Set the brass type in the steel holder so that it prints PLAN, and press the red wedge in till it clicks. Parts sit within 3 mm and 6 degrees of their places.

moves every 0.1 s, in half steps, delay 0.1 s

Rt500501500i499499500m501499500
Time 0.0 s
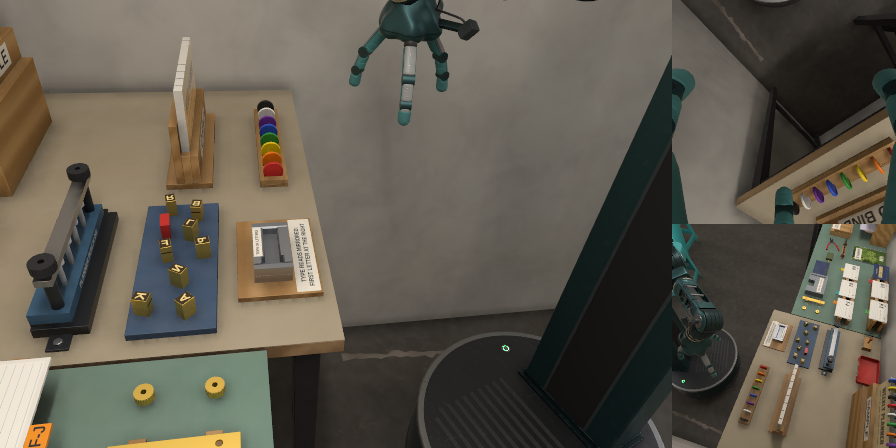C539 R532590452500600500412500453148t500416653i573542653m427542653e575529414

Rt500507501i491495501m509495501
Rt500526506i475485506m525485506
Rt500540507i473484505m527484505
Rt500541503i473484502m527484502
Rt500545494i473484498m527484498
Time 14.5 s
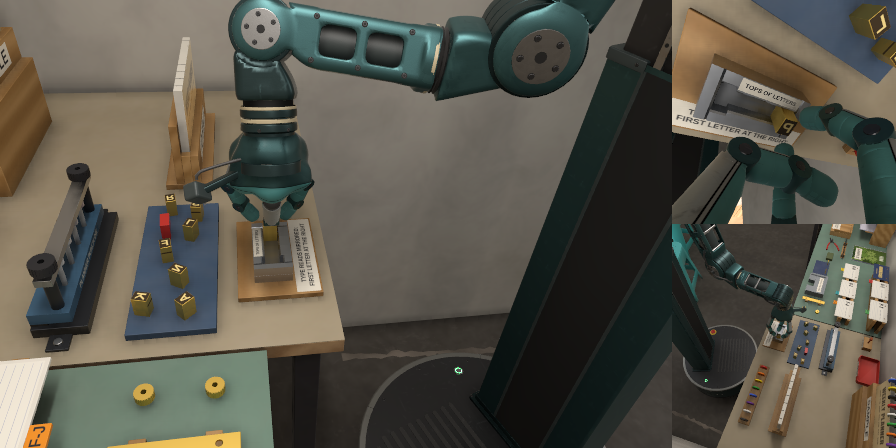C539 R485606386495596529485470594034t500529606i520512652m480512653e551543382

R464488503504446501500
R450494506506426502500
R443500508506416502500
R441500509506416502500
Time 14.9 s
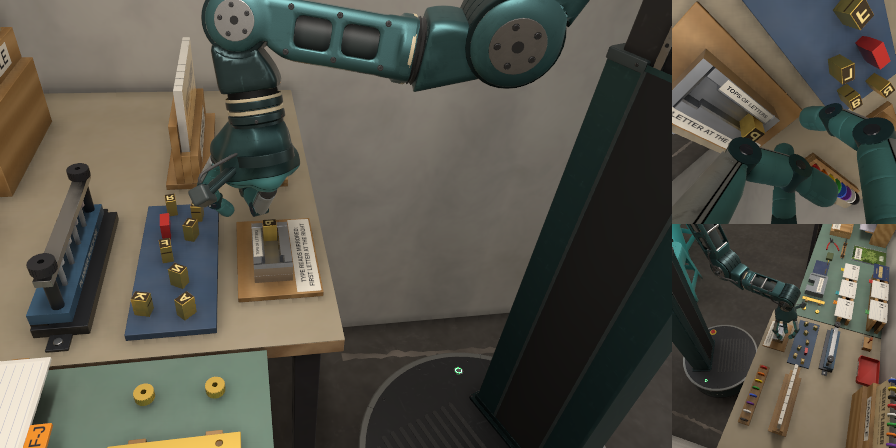C539 R476604388481594527447467578034t500529606i520512652m480512653e545541382

R441502509505414504500
R444502511503418503500
R456504509503436503500
R470506506501456503500
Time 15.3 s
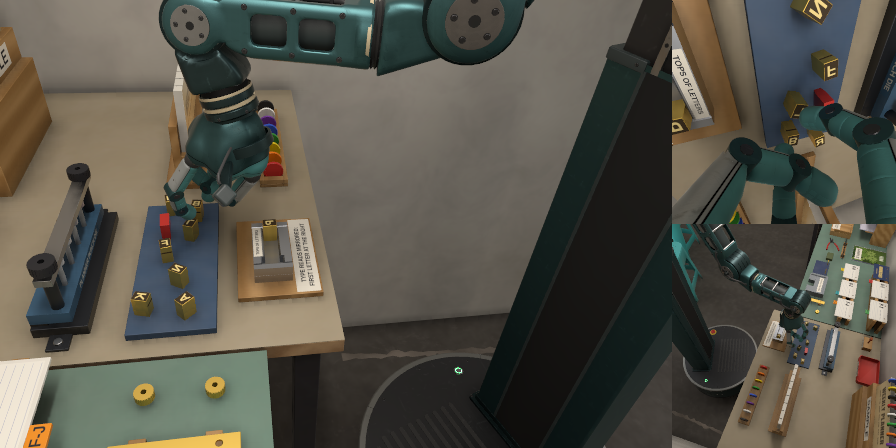C539 R462605390465593512412463530034t500529606i520512652m480512653e532535383

R485506501501478503500
R496502500
R501500498500500500500
hold
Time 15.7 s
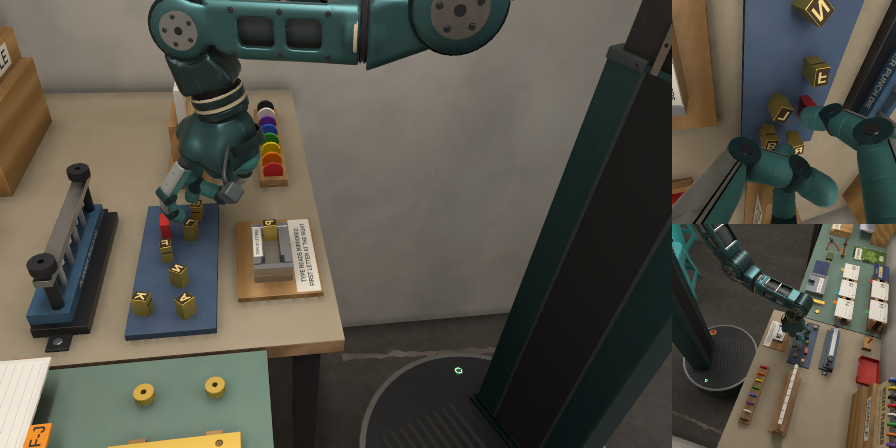C539 R460605390463593509410462521034t500529606i520512652m480512653e531534383

R500500500
R500502500
R500512500500498500500
R501522498
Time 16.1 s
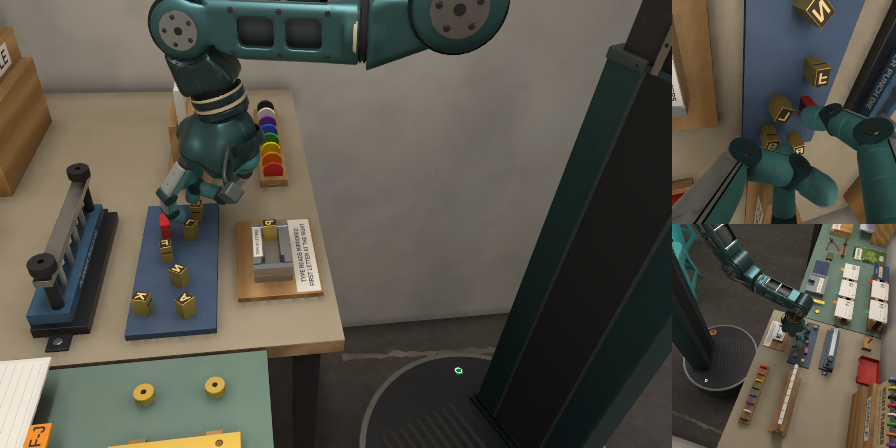C539 R460606390464593509410463521034t500529606i520512652m480512653e530534383

R501524498
R501522498
R500518500
R500514500
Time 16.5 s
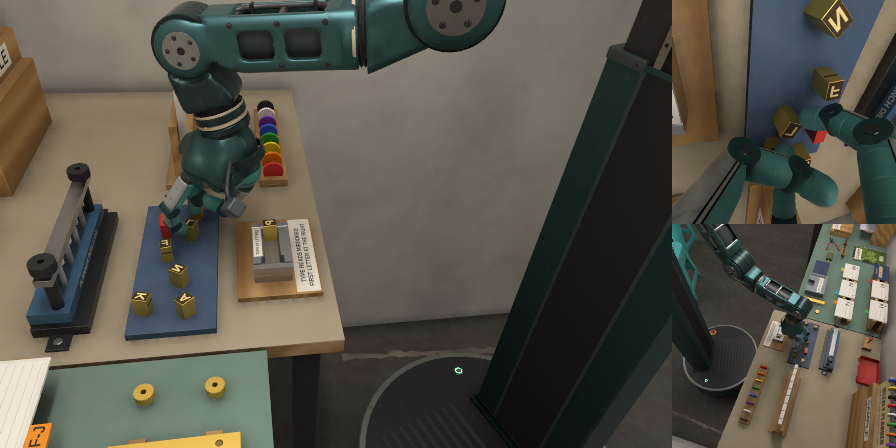C539 R461611389464593509410463521034t500529606i520512652m480512653e529534383

hold
hold
hold
Ri493496500m507496500
hold
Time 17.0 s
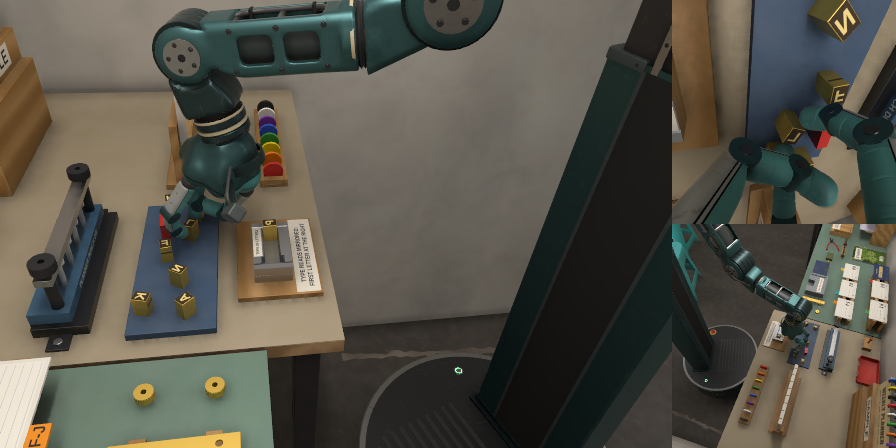C539 R461612390464593509410463521034t500529606i520512652m480512653e529533383

Ri493496500m507496500
Ri494497499m505497499
Ri492495499m508495498
Ri491495498m510494496
Ri490494497m511494496
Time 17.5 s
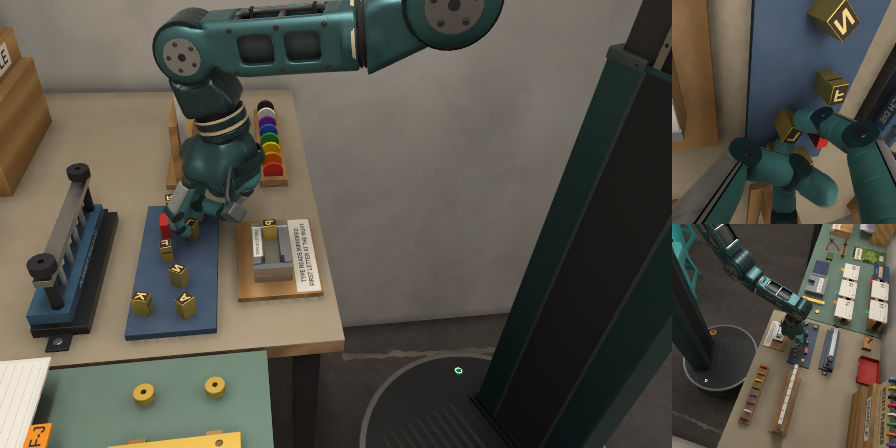C539 R460612389463593509410462521026t500529606i515509654m485509654e529533383

Ri488493494m513493494
Ri487492493m514492493
Rm513492493
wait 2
R500494500
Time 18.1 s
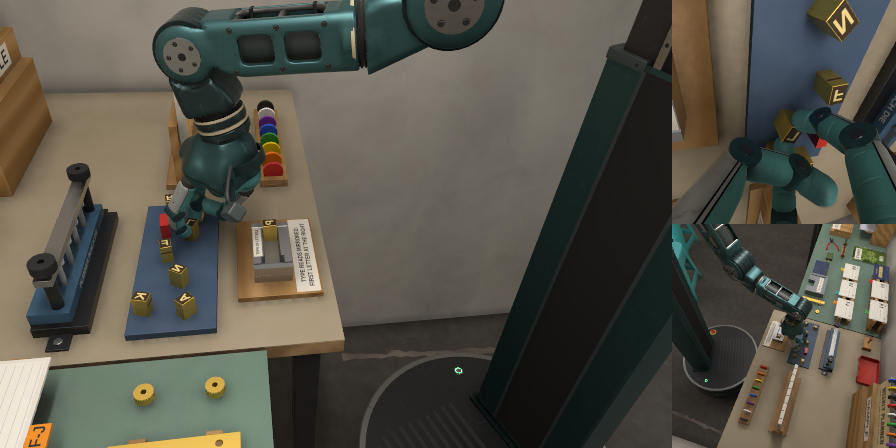C539 R460612389463593509410462521025t500529606i515508654m485508654e529533383

R500484500
R500474500
R503466499500502500500
R510460495500514500500
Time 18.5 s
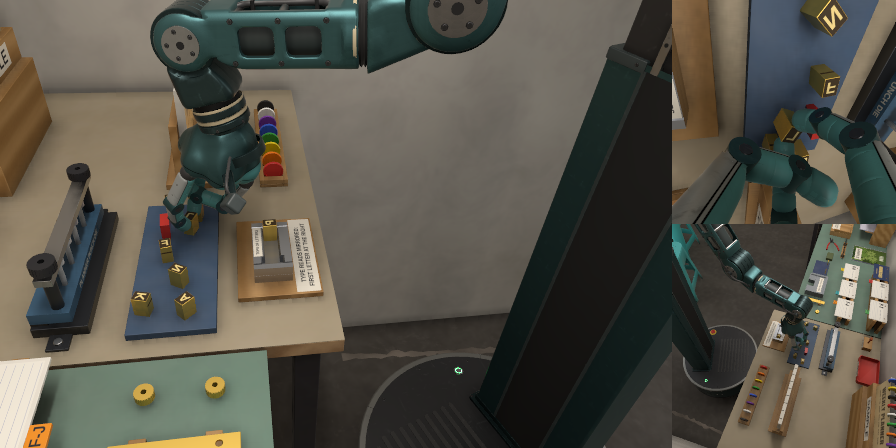C539 R461607389464593509410463521025t500529606i515508654m485508654e531534383

R523460492500530500500
R540474485500554500500
R553488480500574500500
R561496476500584500500
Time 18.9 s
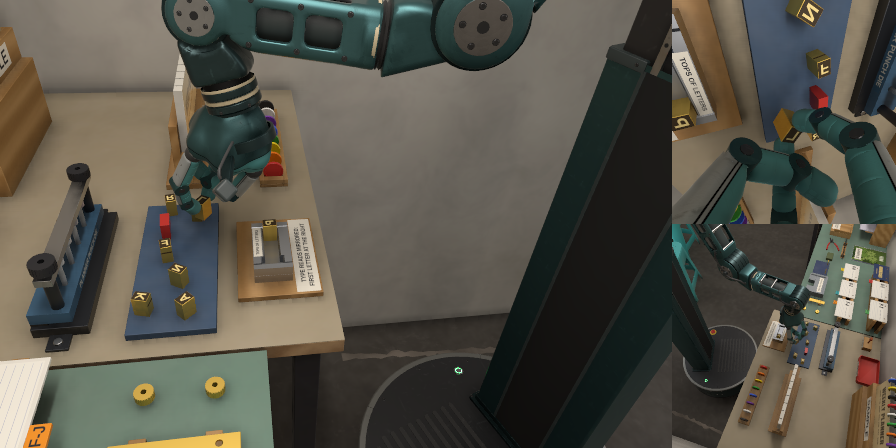C539 R467601388468593519420462546025t500529606i515508654m485508654e536537382

R562500479500586500500
R561502481500586500500
R556502483500582500500
R544504487500564500500
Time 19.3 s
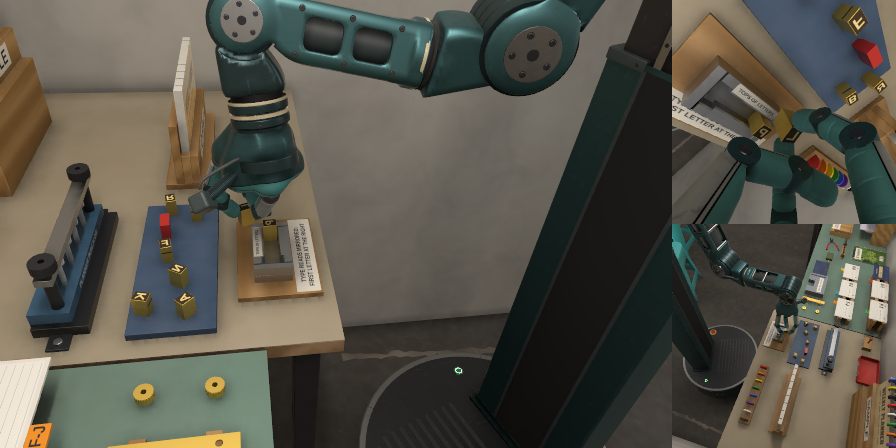C539 R482601383487593536468462587025t500529606i515508654m485508654e549543379

R529504492498544499500
R514504497498522499500
R504502500500508500500
hold
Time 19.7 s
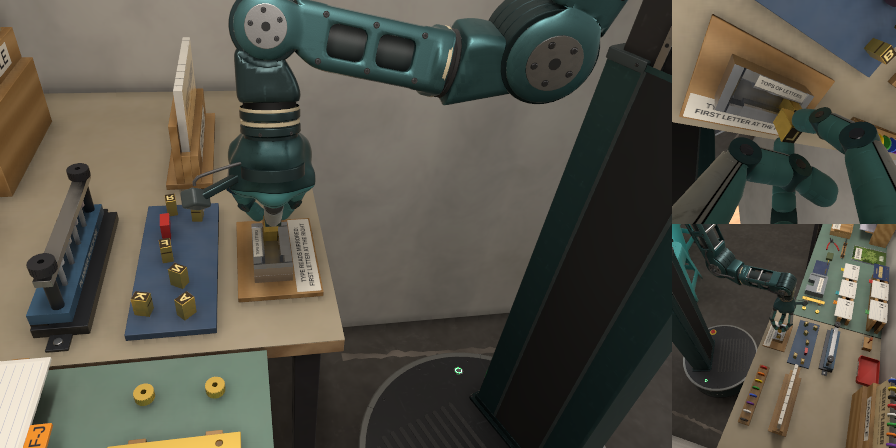C539 R486602382495593537486463592025t500529606i515508654m485508654e552544379

hold
R499506502497500501500
R499512502497500503500
R501516503
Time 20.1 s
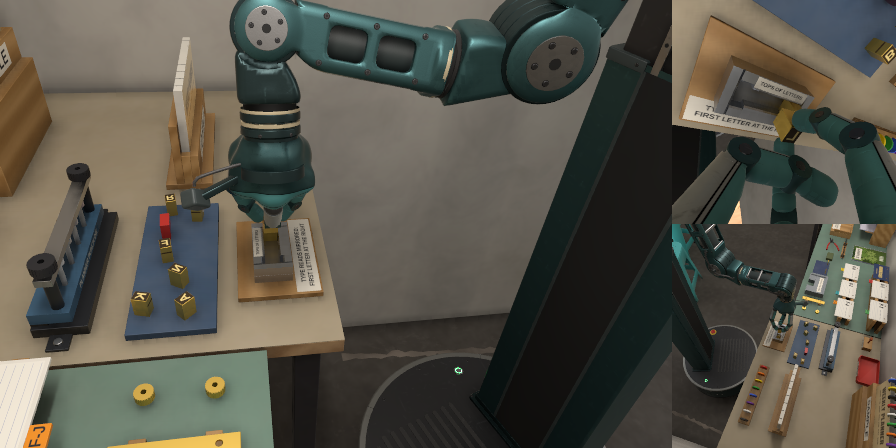C539 R486603382494593536487464592025t500529606i515508654m485508654e552544379

R501516503
R500516500
R500514500
R500514500
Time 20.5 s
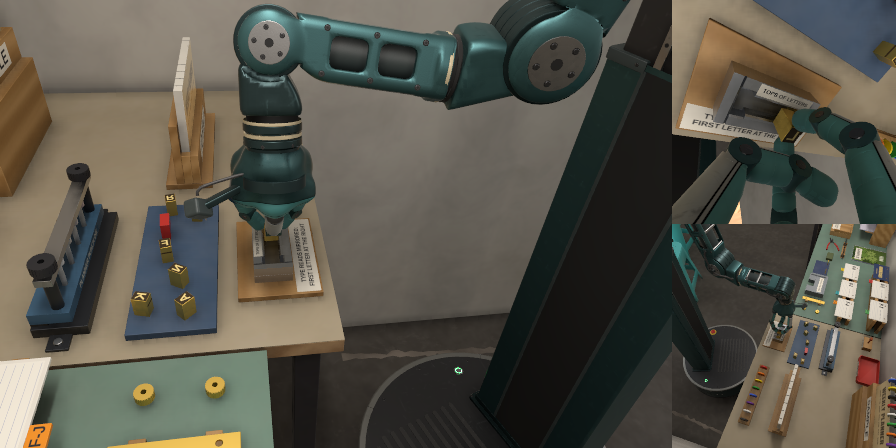C539 R486606382494593536487464592025t500529606i515508654m485508654e553544379

R500512500
R500510500
R499506502
hold
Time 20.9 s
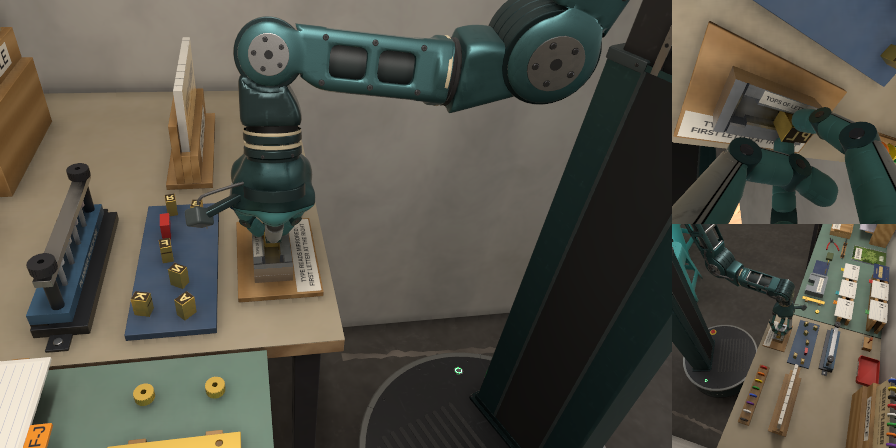C539 R486609382494593536487464592025t500529606i515508654m485508654e553544379

R499500502
hold
hold
hold
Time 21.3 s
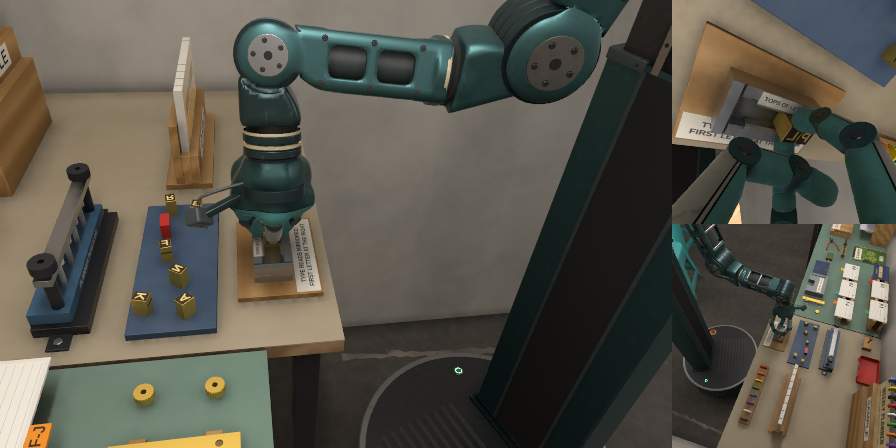C539 R485609383494593536487464592025t500529606i515508654m485508654e553544379

hold
Ri506503500m494503500
Ri507504500m493504500
Ri507504499m493504499
Ri505503500m495503500
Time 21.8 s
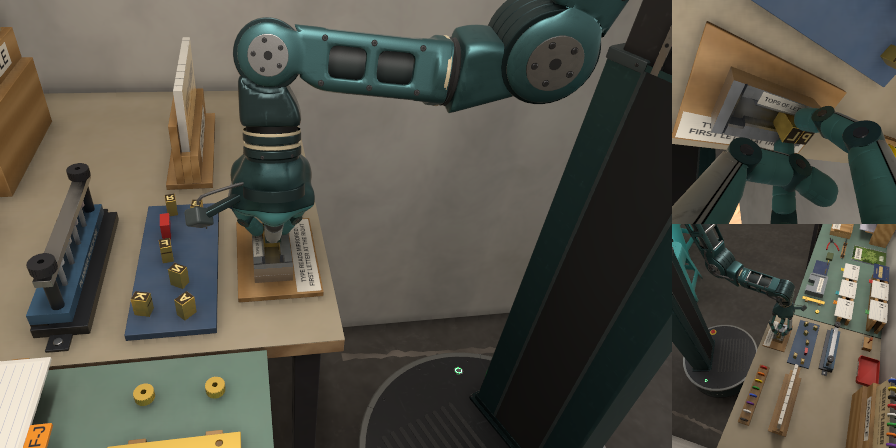C539 R485609383494593536487464592030t500529606i518510654m482510654e553544379

Ri501500499m499500499
Ri499499499
hold
hold
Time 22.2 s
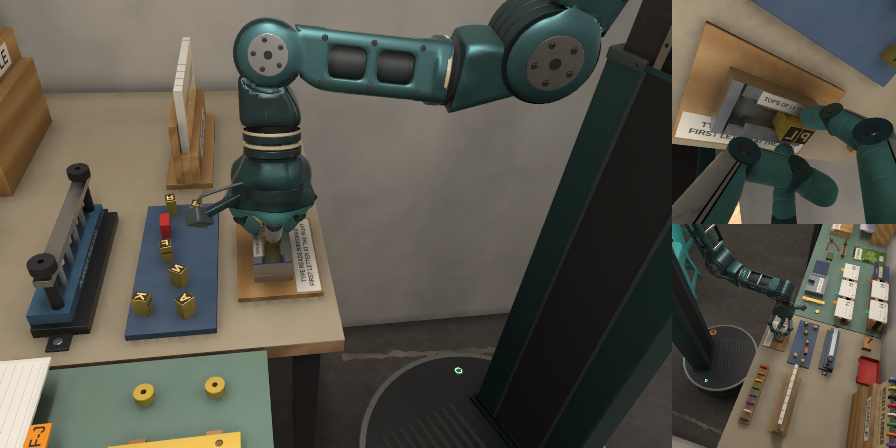C539 R485609383494593536487464592035t500529606i521512653m479512653e553544379

hold
R500498500
R500494500
R500488500
R499486497500498500500
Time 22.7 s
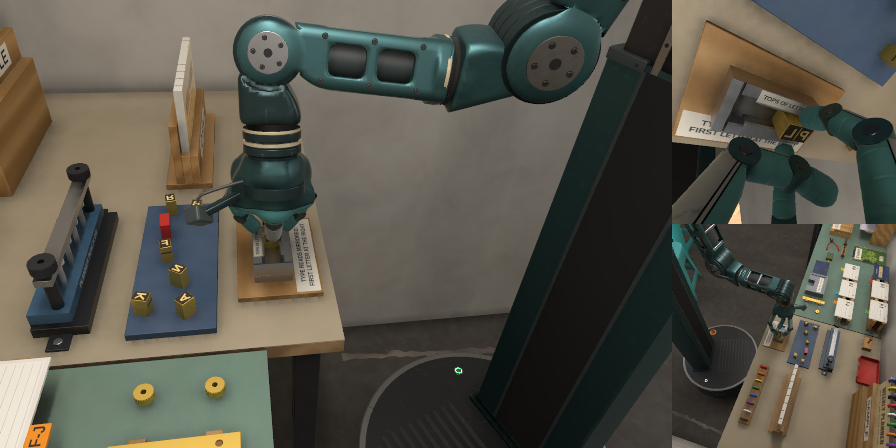C539 R485608383494593536487464592035t500529606i521512653m479512653e553544379

R494482489498490499500
R484480475498480499500
R468486455498466499500
R457494438496454499500
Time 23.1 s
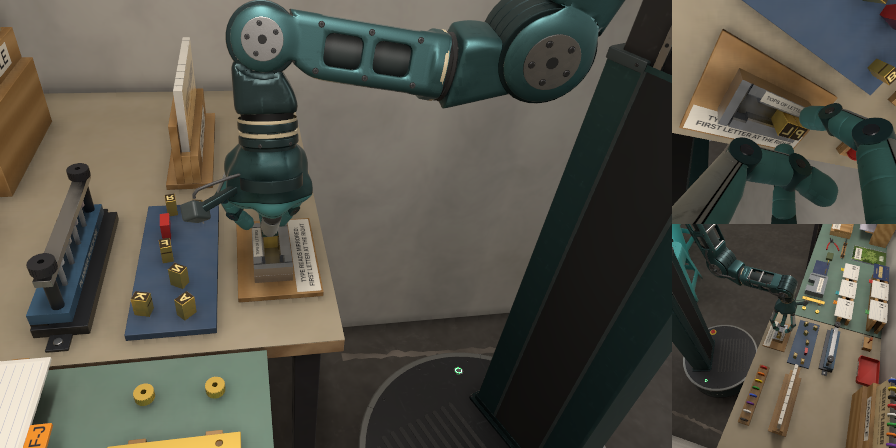C539 R483604379490593534477465591035t500529606i521512653m479512653e551544379

R452498430497446497500
R450498429497446497500
R452500430497446497500
R454500435497448497500
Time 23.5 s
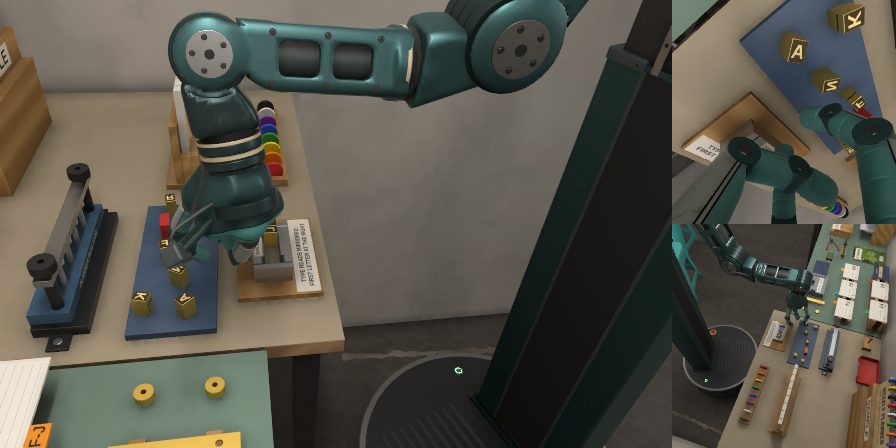C539 R472604364480594527444467576035t500529606i521512653m479512653e540539374

R464504450496458499500
R474508466498474499500
R489506483500486500500
R496500494
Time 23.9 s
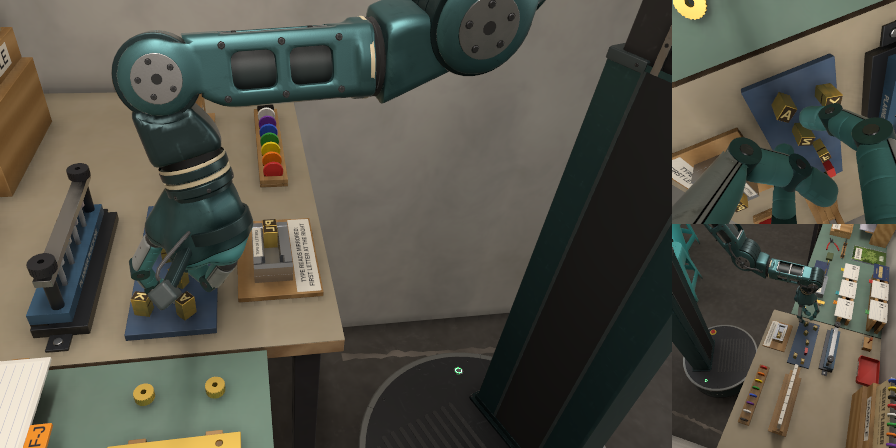C539 R465605354475595520425469559035t500529606i521512653m479512653e530533369

hold
hold
R499512504498502499500
R499524504
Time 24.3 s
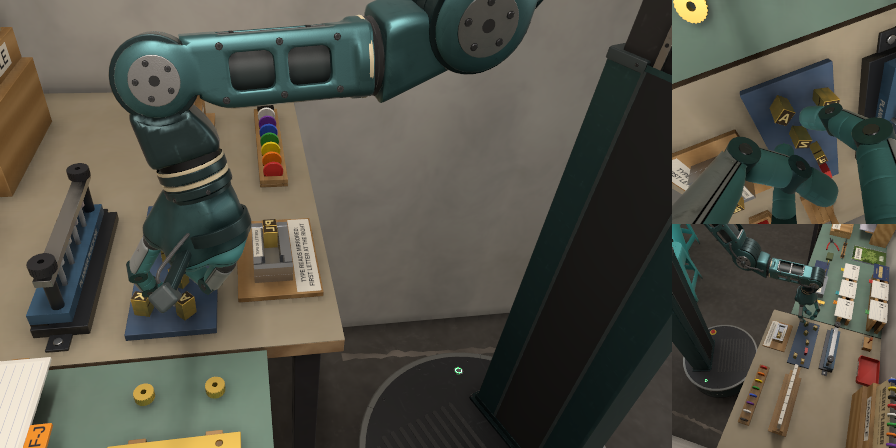C539 R465605354475595519425469558035t500529606i521512653m479512653e529533369

R499526502
R500522500
R500518500
R502514501
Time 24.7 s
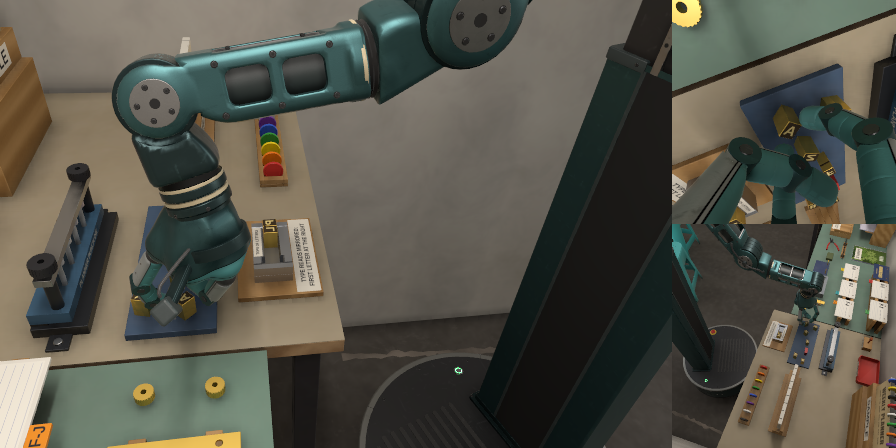C539 R465611354476595519425469559035t500529606i521512653m479512653e528532369

hold
R500502500
hold
hold
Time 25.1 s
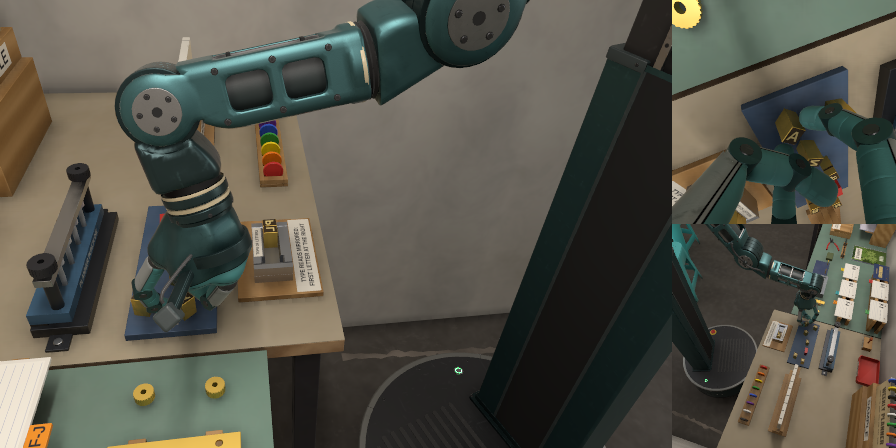C539 R465612355476595519425469559035t500529606i521512653m479512653e527532369

Ri493496500m507496500
hold
Ri493496500m508496500
Ri495497499m505497499
Ri492495498m508495498
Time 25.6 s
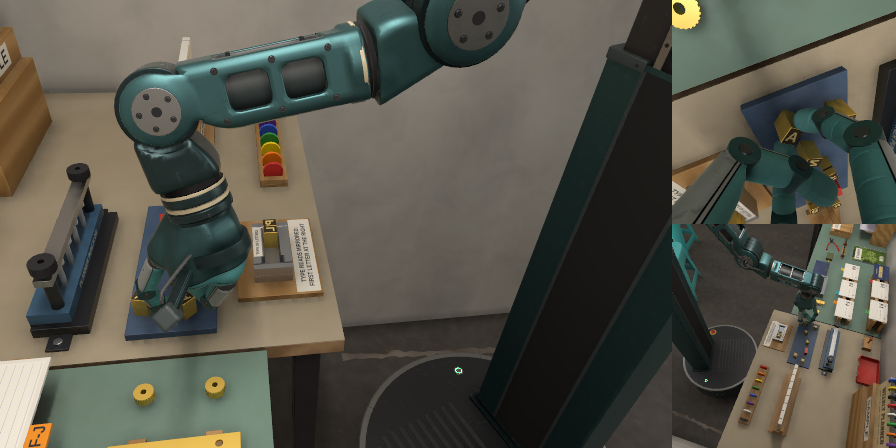C539 R465612354475595519425469559027t500529606i516509654m484509654e527532368

Ri490494496m511494496
Ri489494495m511493495
Ri487493493m513492493
Ri486492493
Rm514492493
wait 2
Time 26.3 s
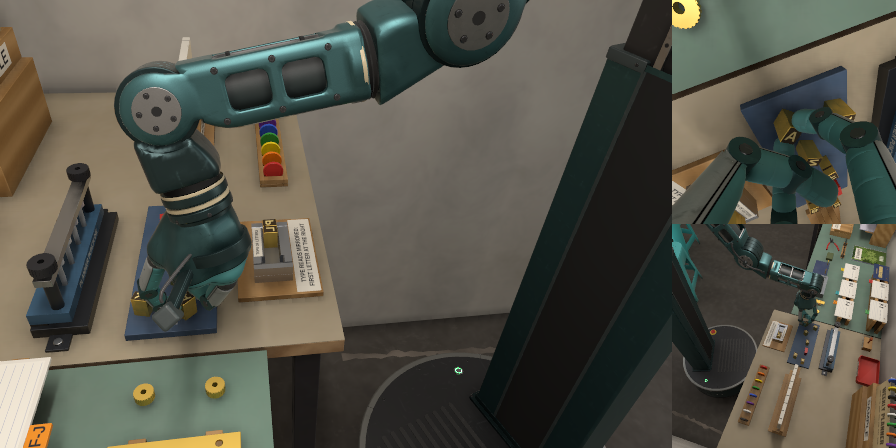C539 R465612355475595519425469559025t500529606i515508654m485508654e527532368

R500492500
R500482500
R500472500
R501466503500502500500
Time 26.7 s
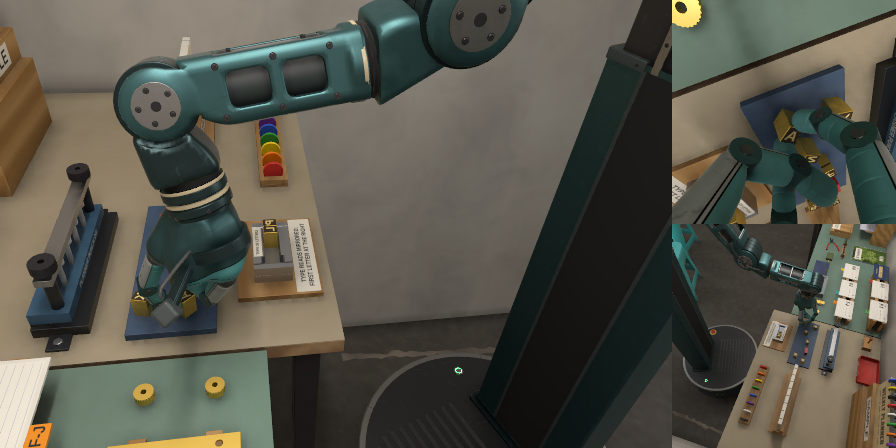C539 R465609354475595519425469559025t500529606i515508654m485508654e529532369

R509462510500510500500
R518460520500520500500
R533474536501534498500
R544488552500546500500
